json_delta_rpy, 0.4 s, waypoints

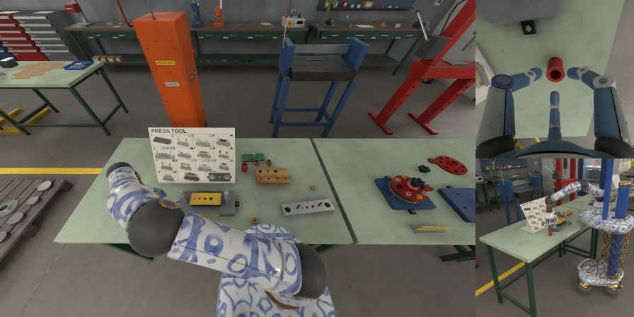R 312 527 931, 1 0 -100, -81 59 -1, 47, tips 0 -31 146, 27 16 147, -27 16 147. Base. Head 0 50. Camera 17 151 1604, 65 0 -76, 0 -100 0

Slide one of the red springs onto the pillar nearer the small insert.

{"arm": {"position": {"x": -1.3, "y": -0.3, "z": -27.9}, "rotation": {"roll": -0.1, "pitch": 0.0, "yaw": 0.0}, "thumb": {"thumb_x": 0.0, "thumb_y": -0.5, "thumb_z": 0.4}, "index": {"index_x": 0.1, "index_y": 0.6, "index_z": 0.2}, "middle": {"middle_x": -0.3, "middle_y": 0.2, "middle_z": 0.1}}, "head": {"pan": -0.1, "tilt": 0.0}}
